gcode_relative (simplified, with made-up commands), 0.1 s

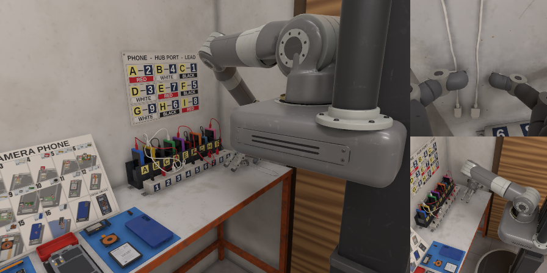R 503 -436 794, 1 0 -100, 30 96 0, 27, tips 0 -26 158, 30 125 157, 0 24 160, -30 125 157. Base. Camera -153 535 1267, 68 -68 -27, -72 -70 -4

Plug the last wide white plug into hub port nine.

G91 G1 X-0.1 Y0.3 Z-3.5
